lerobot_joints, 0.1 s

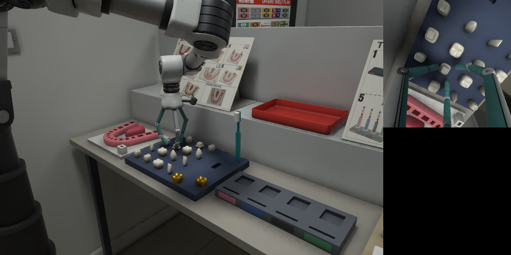R joints 60 62 -85 93 -106 69 58, 456 -318 30, -1 0 -100, -91 41 1, 47, tips 0 -30 200, 26 15 199, -26 15 199. Torso joints 500. Base. Camera -445 -721 466, 88 32 -36, 33 -94 -3
{"j1.pos": 59.6, "j2.pos": 61.7, "j3.pos": -85.5, "j4.pos": 93.3, "j5.pos": -106.5, "j6.pos": 69.1, "j7.pos": 58.2, "grip.pos": 27, "thumb_x.pos": 0.0, "thumb_y.pos": -30.0, "thumb_z.pos": 199.8, "index_x.pos": 25.5, "index_y.pos": 14.7, "index_z.pos": 199.3, "middle_x.pos": -25.8, "middle_y.pos": 14.7, "middle_z.pos": 199.5, "t1.pos": 500.1, "forward.pos": 0.0, "left.pos": 0.0, "turn_left.pos": 0.0}

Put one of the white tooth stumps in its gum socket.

{"j1.pos": 59.0, "j2.pos": 61.4, "j3.pos": -85.6, "j4.pos": 92.9, "j5.pos": -106.9, "j6.pos": 68.3, "j7.pos": 58.3, "grip.pos": 27, "thumb_x.pos": 0.0, "thumb_y.pos": -29.9, "thumb_z.pos": 199.8, "index_x.pos": 25.7, "index_y.pos": 15.0, "index_z.pos": 199.3, "middle_x.pos": -26.0, "middle_y.pos": 14.9, "middle_z.pos": 199.5, "t1.pos": 500.2, "forward.pos": 0.1, "left.pos": 0.0, "turn_left.pos": 0.0}
